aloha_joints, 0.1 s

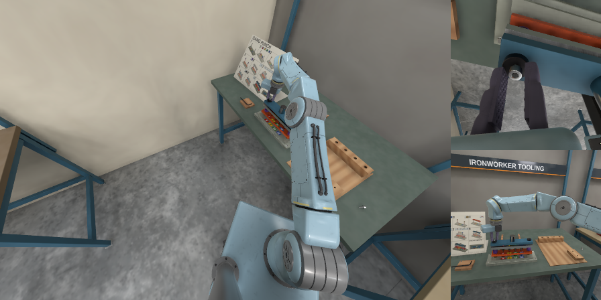R joints -13 69 18 31 -45 93 -172, 757 218 149, 7 2 -100, -23 -97 -4, 20. Torso joints 581. Camera 5 210 699, 51 20 -84, 36 -93 0
[-0.230, 1.197, 0.313, 0.542, -0.786, 1.617, -2.994, 0.27, 0.581]

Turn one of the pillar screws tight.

[-0.232, 1.200, 0.311, 0.534, -0.787, 1.622, -2.998, 0.00, 0.581]
